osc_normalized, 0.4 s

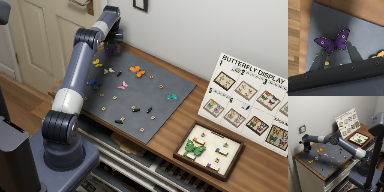R 686 233 54, 0 1 -100, 55 -83 0, 53. Base. Camera -619 -777 1443, 59 37 -72, 55 -83 3

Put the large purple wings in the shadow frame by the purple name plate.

[-0.185, -0.483, 0.177, -0.001, -0.004, -0.078, 0.07, 0.000, 0.000, 0.000]
